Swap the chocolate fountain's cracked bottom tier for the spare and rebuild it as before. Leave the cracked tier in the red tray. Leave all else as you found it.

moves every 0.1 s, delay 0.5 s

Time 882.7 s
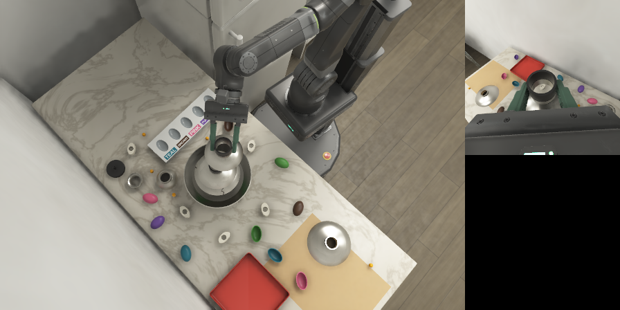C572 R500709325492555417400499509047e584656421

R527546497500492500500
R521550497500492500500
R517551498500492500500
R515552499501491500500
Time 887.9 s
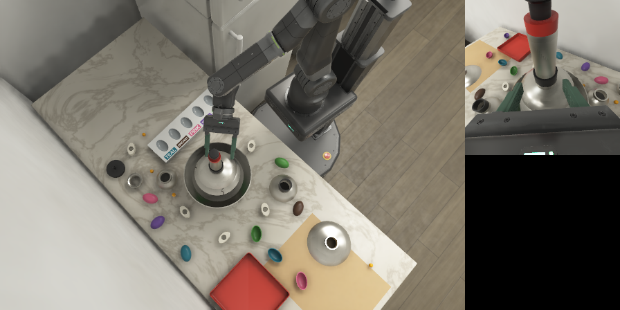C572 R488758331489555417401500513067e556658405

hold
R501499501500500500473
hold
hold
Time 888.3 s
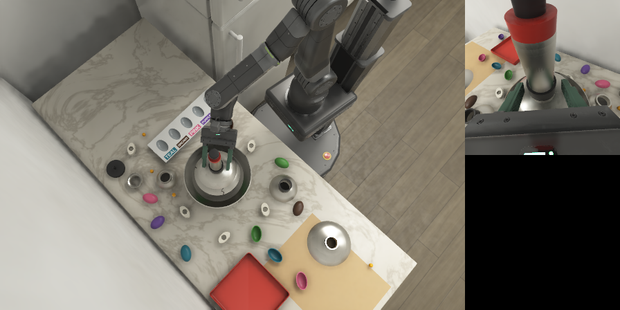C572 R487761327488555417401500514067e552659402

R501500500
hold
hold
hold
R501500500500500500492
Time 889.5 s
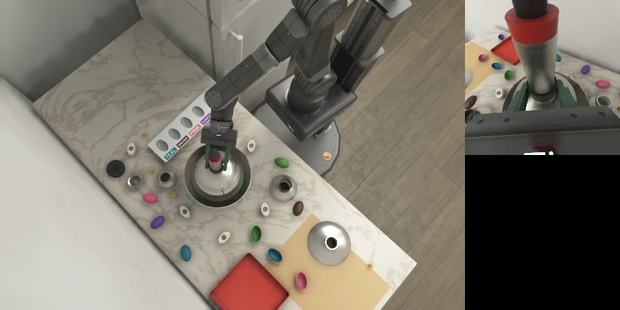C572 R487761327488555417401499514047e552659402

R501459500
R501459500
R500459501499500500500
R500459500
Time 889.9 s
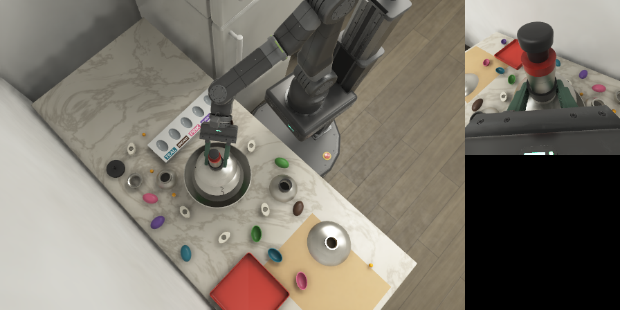C572 R487747327488555417401500514047e562657407

R500461500
R497466502
R491471505500501500500
R477476512500502500500
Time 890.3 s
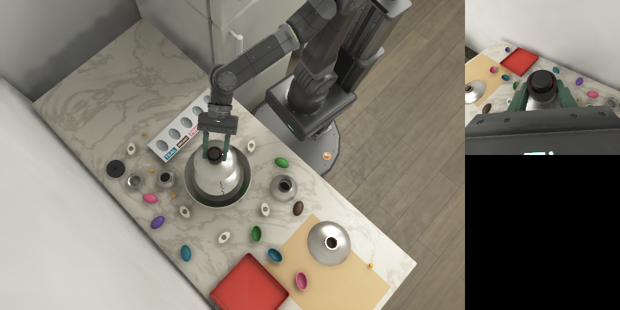C572 R487729327488555417401500514047e571656412

R464480519499503500500
R455487523499505500500
R452494524500506500500
R452502525500506500500
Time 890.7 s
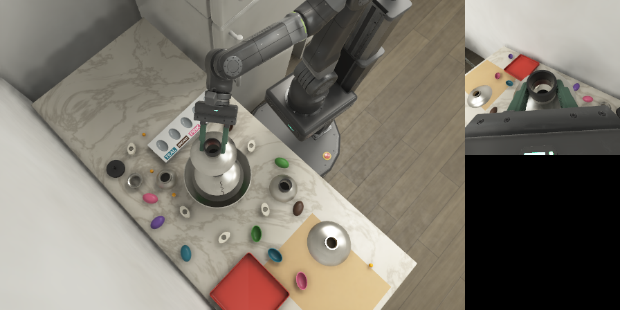C572 R485713328488555417401500515047e575656414

R452509525500506501500
R453516524500507501500
R455522523500507500500
R458527522500507500500
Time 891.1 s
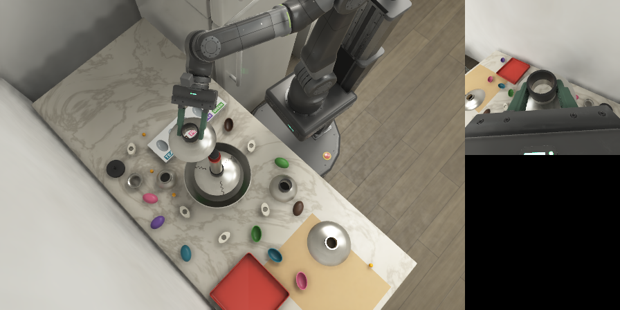C572 R467707338483555418402500521047e566656411

R460530521500508501500
R462532521500508501500
R464534520500508500500
R465536519500508500500
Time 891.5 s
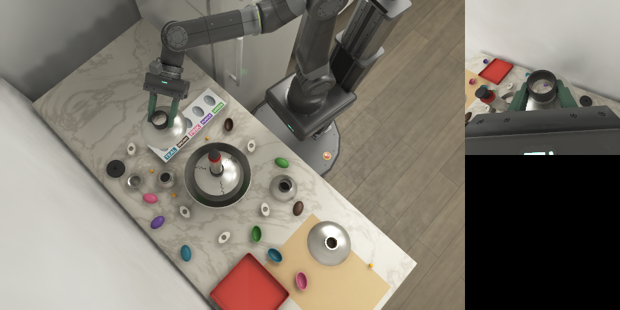C572 R443716350474555420405500531047e551658408

R466537518500507500500
R467538518500507500500
R468539518500508501500
R469539518500508501500
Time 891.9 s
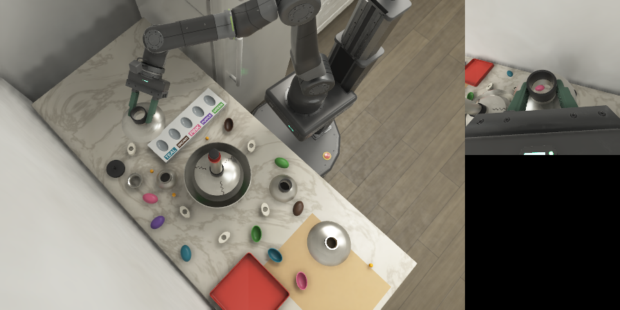C572 R428729358466555424409500541047e536663408

R470539517500507500500
R470540517500507500500
R470541516500507500500
R470540517500506501500
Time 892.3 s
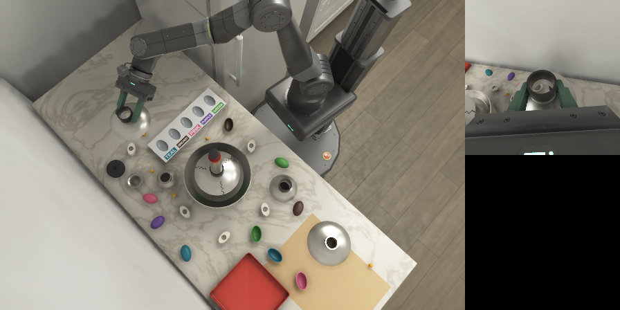C572 R412747366457554428414500551047e521670409

R471541517500506501500
R472542515500506500500
R474542514500505500500
R481539511500504500500
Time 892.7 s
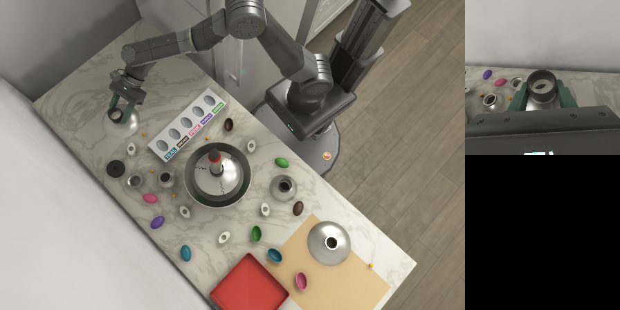C572 R398765374450555433420500560047e506681410

R489536507500503501500
R496533502
R501529501
R502519500
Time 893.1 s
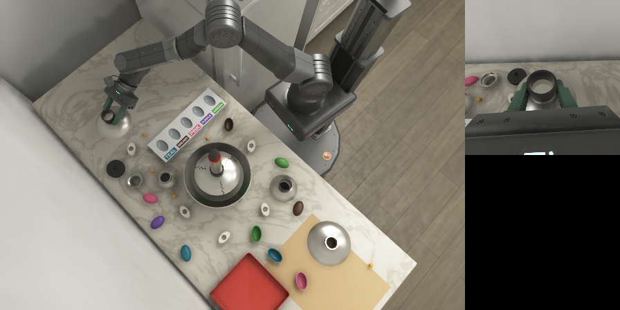C572 R385785381445555437425500566047e492694412

R502508500
R501502500
hold
hold
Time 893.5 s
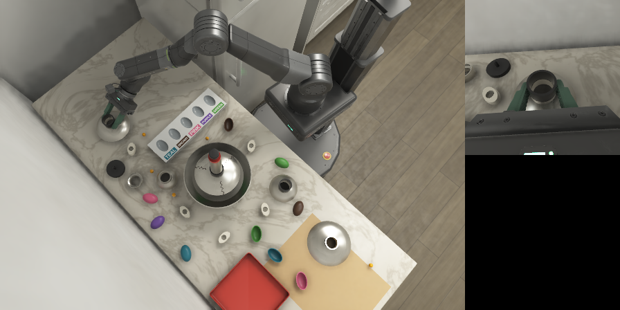C572 R381800382443554439427500568047e485704413

hold
hold
R502498500
hold
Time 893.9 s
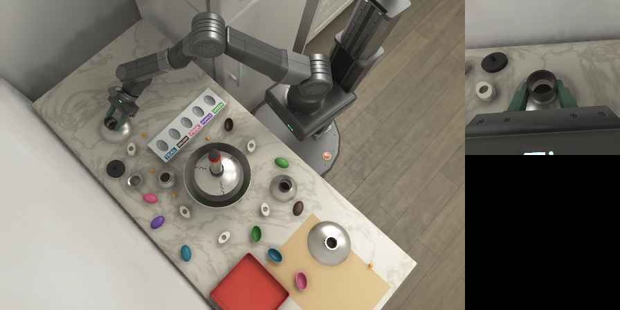C572 R381803382443554439427500568047e484706414

hold
hold
R502499499500500500521
hold
hold
R501499500
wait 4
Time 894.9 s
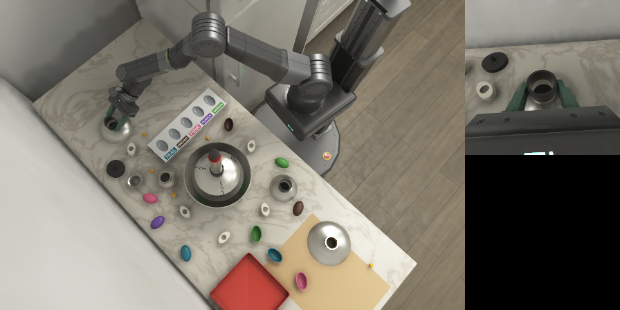C572 R382803382443554439427500568068e484705413

R504486503
R508474505
R514471503500499500500
R520475498500498500500
R530475492500496500500
R540473487500494500500
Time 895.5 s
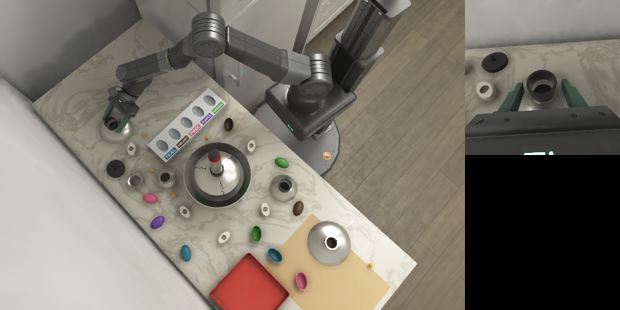C572 R382799383443554439427500568068e485704414

R546474485500493500500
R549477484500493500500
R550480484500492500500
R550482483500491500500
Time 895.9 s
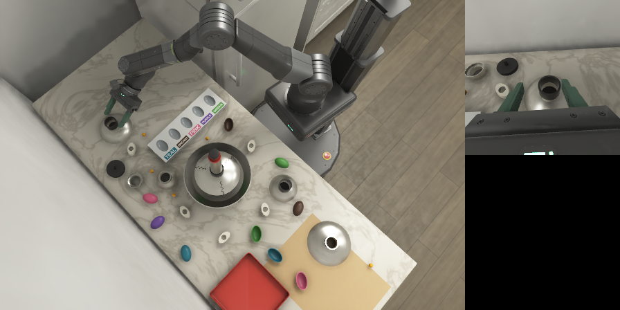C572 R391789382445554437425500566068e493693414

R551484482500491500500
R552486482500490500503
R552487482500490499500
R552488481500490499500
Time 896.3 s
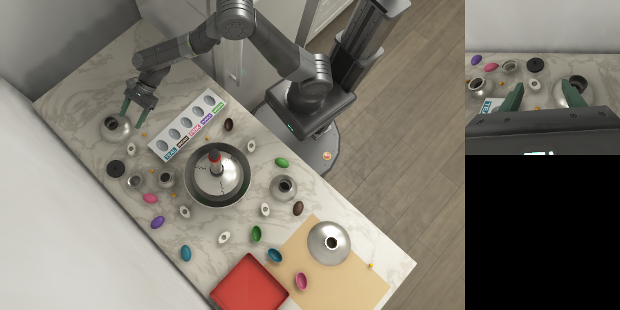C572 R412779376451554431418500558068e507680412

R552490480500490500500
R552491479500491500500
R551491478500491500500
R551492477500491500500
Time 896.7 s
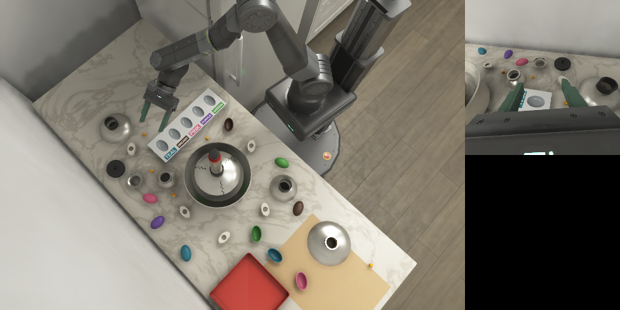C572 R434773368461554425411500546068e520671411

R549493476500491500500
R548494474500491500500
R546495470500492499500
R542497467500493499500
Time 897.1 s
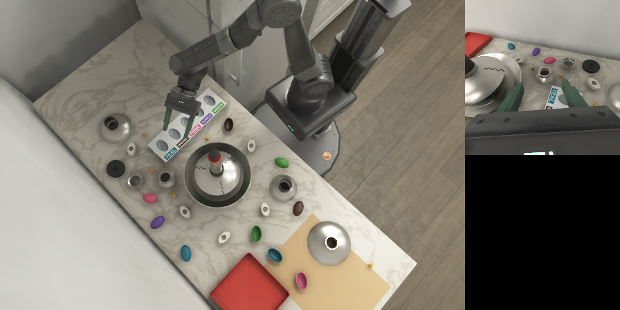C572 R456769359472554421406500533071e533664409

R533501466500494500500
R523505467500495500497
R511510471
R502512475500498500496
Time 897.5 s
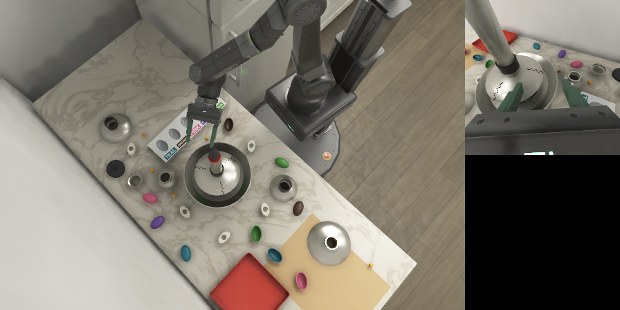C572 R477766347482555418402500521071e545660406

R499510483
R499506491499500500500
R500502496
hold
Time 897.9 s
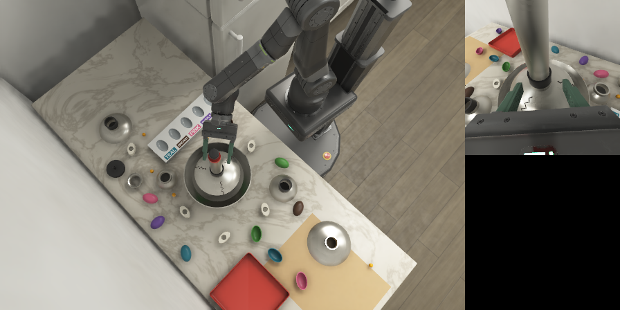C572 R488769331488555417401500514071e547660401

hold
R500499501500500500473
hold
hold
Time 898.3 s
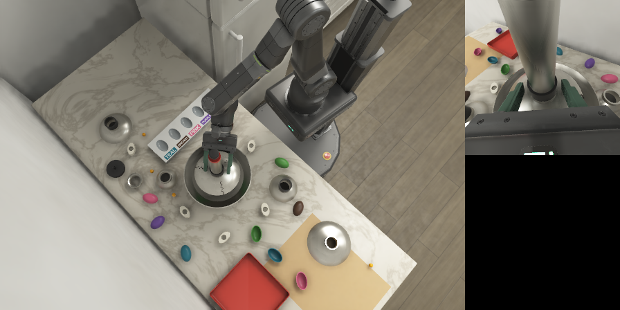C572 R487772327489554417401500514067e543662398

hold
hold
hold
hold
R501499500500500500492
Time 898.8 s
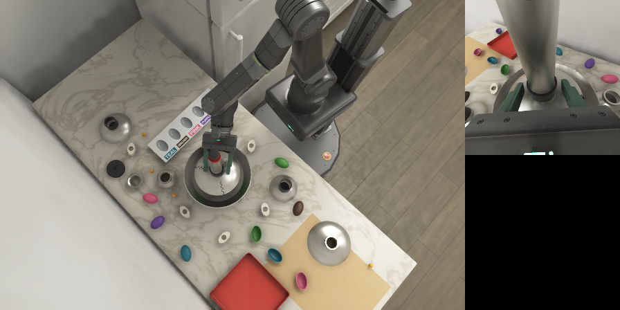C572 R487772327489554417401500514067e543662398

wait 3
R501486501
R501472501
R502464501
R501461500
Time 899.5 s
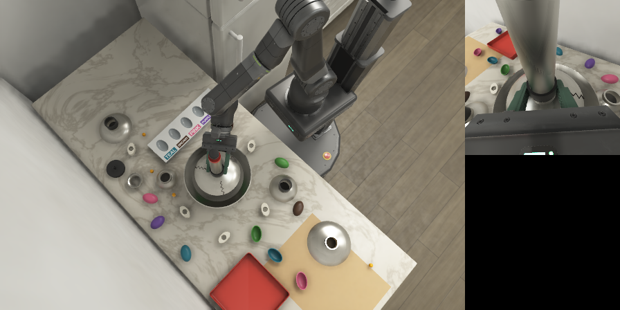C572 R487772327489554417401500514047e543662398

R501459500
R501459501
R500459500
R500460500
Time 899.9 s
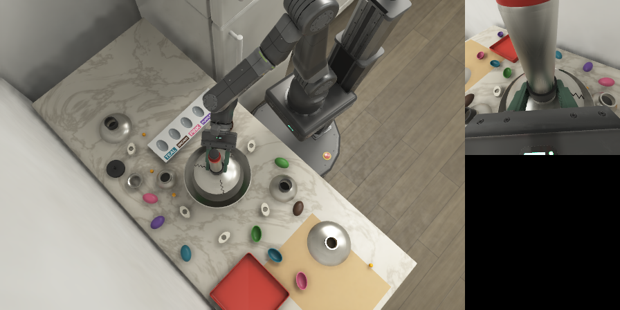C572 R487762327489555417401500514047e551659401

R501460500
R501459500
R501460500
R500461500
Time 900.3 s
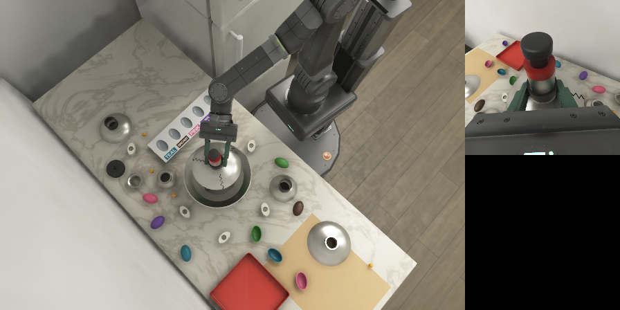C572 R487744327489555417401500514047e563656407

R500463499
R502467496
R506474482500499500500
R511481468500497500500
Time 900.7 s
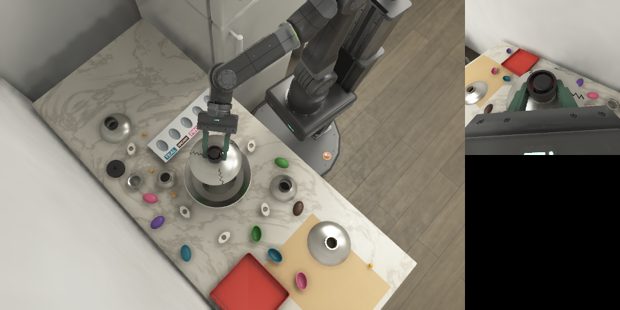C572 R487725327489555417401500514047e572656412

R514487456499496501500
R516491451499496501500
R517497450500496500500
R517502450500495500500
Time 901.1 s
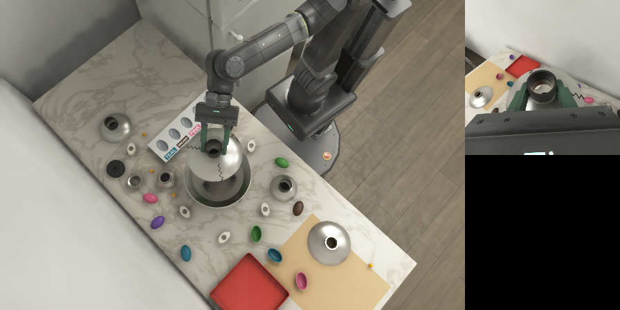C572 R489711321490555417401500512047e575656414

R516509450499495500500
R516516452499495500500
R515522454499494500500
R514527457499494500500
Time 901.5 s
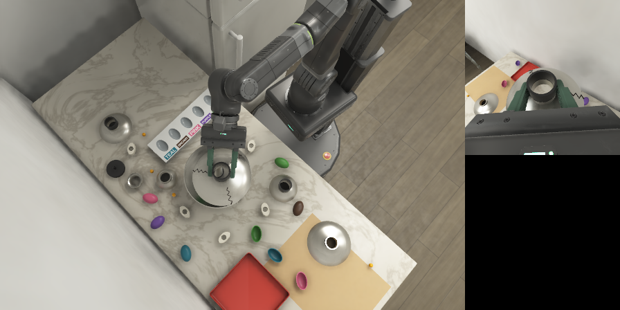C572 R495709303494555417400500507047e570656409

R512532460500494500500
R512535462500494500500
R511537464499494500500
R510539467499494500500
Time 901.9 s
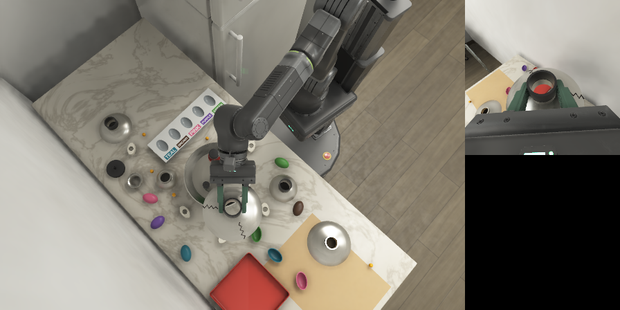C572 R502715281501555416400500498047e563658397

R509540468500494500500
R508541469500494500500
R508541470500494500500
R508541471500494500500
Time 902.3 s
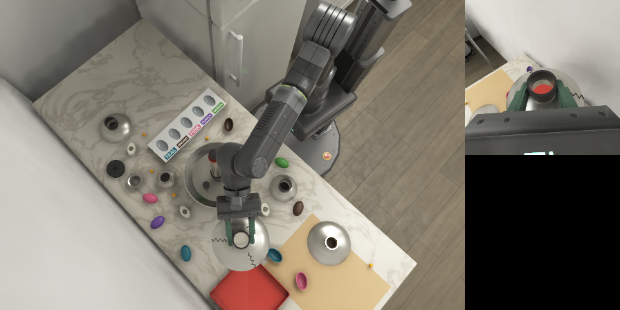C572 R507731263509555417401500489047e555663381

R507542471499494500500
R506542471499495500500
R506543473500495500500
R506544475500495500500
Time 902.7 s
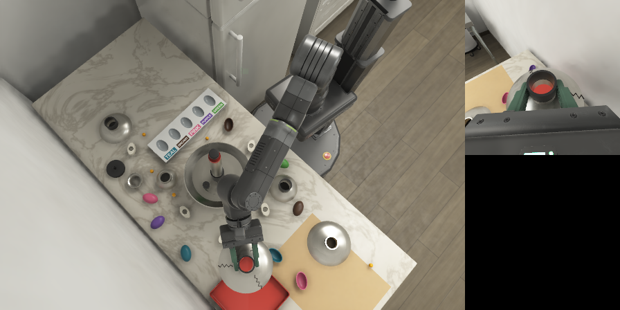C572 R511752246518555418402500479047e548672364

R504546478499496500500
R503545482499497500500
R503540490500498500500
R502531497500498500500
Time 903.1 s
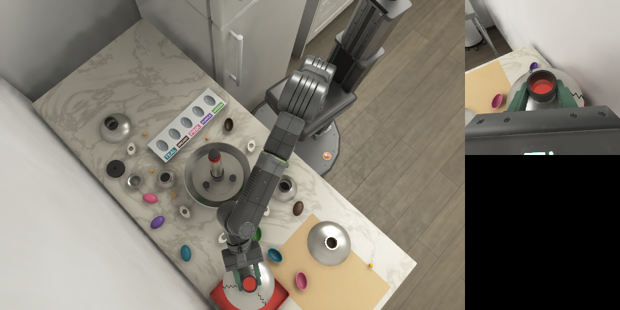C572 R514769234524555420404500472047e542685348

R500516500
hold
hold
R501498502
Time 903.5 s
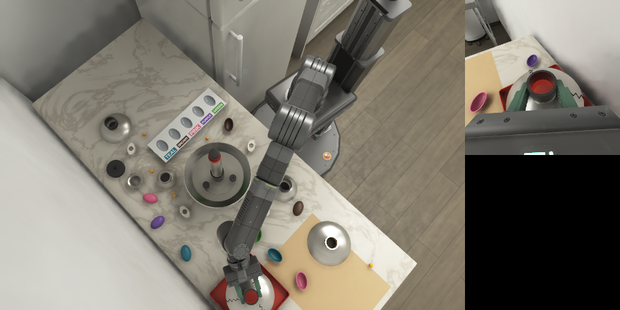C572 R516790226528555421406500467047e538699336

hold
hold
R500498502
R499498503
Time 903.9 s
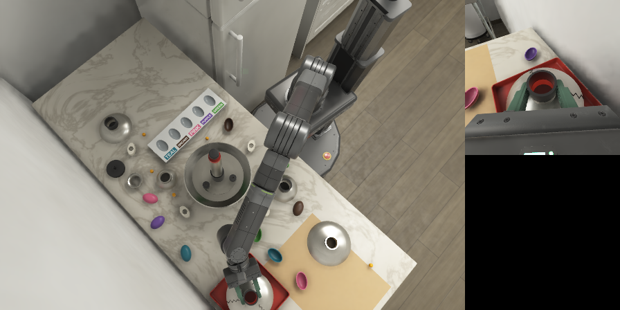C572 R515794225529555421406500466047e537702335

hold
hold
hold
R500509501
R500519501
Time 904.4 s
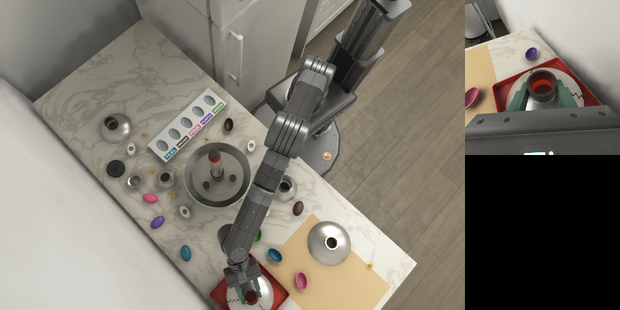C572 R516794226529555421406500466047e537701335

R500519501
R500511502
R500504502
hold
hold
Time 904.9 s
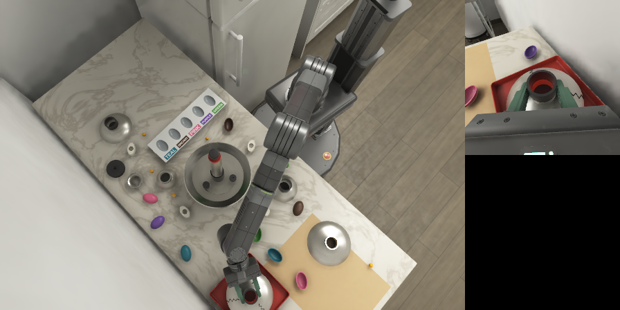C572 R515799226529555421406500466047e536704333

hold
R501499501500500500515
hold
hold
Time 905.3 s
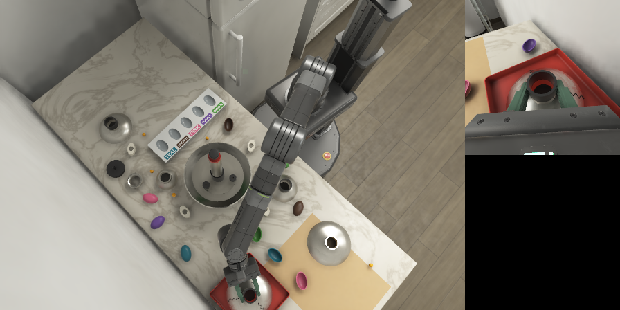C572 R515802226529555421406500466047e535706332

hold
hold
hold
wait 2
R500494502
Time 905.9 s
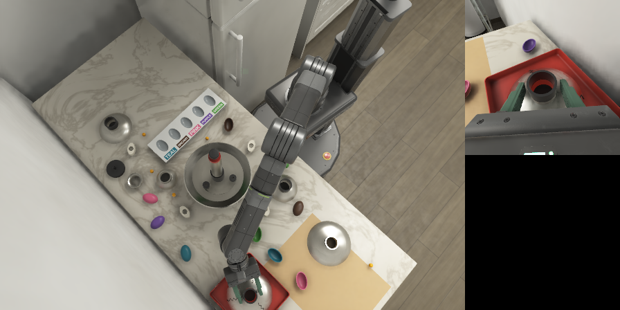C572 R516802226529555421406500466062e535706332

R500490502
R500491501
R500495501
R500497501
hold
R500498501500500500477
hold
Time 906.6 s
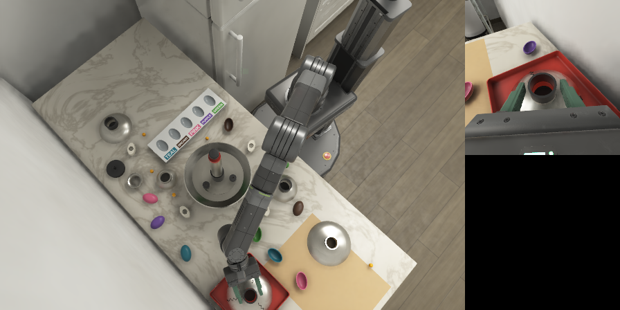C572 R515799226529555421406500466062e535704333

hold
hold
hold
hold
R500499501499500500492
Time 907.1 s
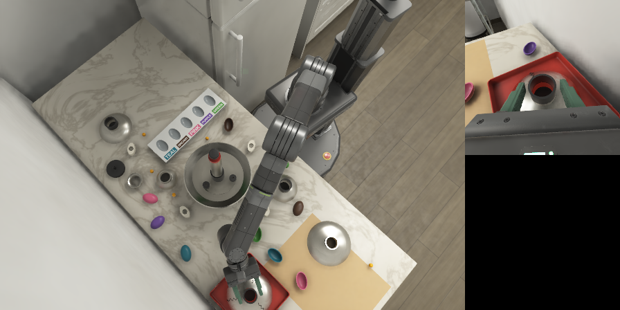C572 R515799226529555422406500466054e536704333

hold
hold
R502491503
R505482505
R513478515500498500500
